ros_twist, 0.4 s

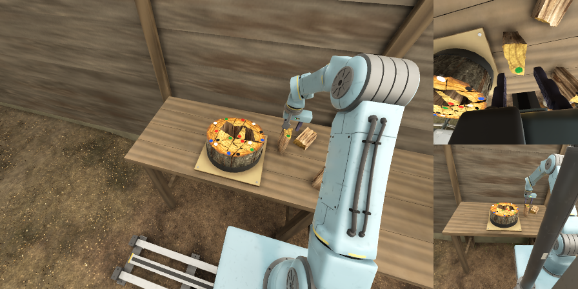R 625 70 161, 0 0 -100, 1 -100 0, 44. Base. Camera 12 205 733, 59 17 -79, 27 -96 0

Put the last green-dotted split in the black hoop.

twist: {linear: {x: 0.003, y: -0.003, z: -0.024}, angular: {x: -0.01, y: 0.00, z: -0.01}}
gripper: {position: 0.044}
cmd_vel: {linear: {x: 0.000, y: 0.000}, angular: {z: 0.000}}
